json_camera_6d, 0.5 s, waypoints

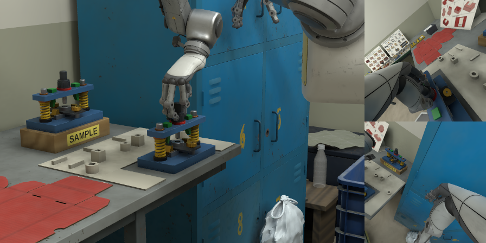R 211 -289 1754, 8 99 10, -84 1 54, 104, tips 9 -10 133, 25 112 135, 7 113 135, -11 113 131. L -12 -22 1498, 1 97 25, 55 -21 81, 28, tips 15 -27 134, 26 -72 135, 7 -71 136, -11 -47 61. Camera 466, -1 -97 -25
{"right": {"position": [0.211, -0.289, 1.754], "rotation": [-0.533, 0.133, -0.836, -0.842, 0.014, 0.539], "gripper": 0.104, "thumb": [0.009, -0.010, 0.133], "index": [0.025, 0.112, 0.135], "middle": [0.007, 0.113, 0.135], "ring": [-0.011, 0.113, 0.131]}, "left": {"position": [-0.012, -0.022, 1.498], "rotation": [-0.838, -0.126, 0.531, 0.546, -0.211, 0.811], "gripper": 0.028, "thumb": [0.015, -0.027, 0.134], "index": [0.026, -0.072, 0.135], "middle": [0.007, -0.071, 0.136], "ring": [-0.011, -0.047, 0.061]}}

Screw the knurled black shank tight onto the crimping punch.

{"right": {"position": [0.211, -0.289, 1.754], "rotation": [-0.533, 0.133, -0.835, -0.842, 0.014, 0.539], "gripper": 0.104, "thumb": [0.009, -0.010, 0.133], "index": [0.025, 0.112, 0.135], "middle": [0.007, 0.113, 0.135], "ring": [-0.011, 0.113, 0.131]}, "left": {"position": [-0.012, -0.022, 1.498], "rotation": [-0.993, 0.040, -0.112, -0.118, -0.241, 0.963], "gripper": 0.043, "thumb": [0.014, -0.021, 0.134], "index": [0.026, -0.080, 0.135], "middle": [0.007, -0.081, 0.136], "ring": [-0.011, -0.046, 0.065]}}
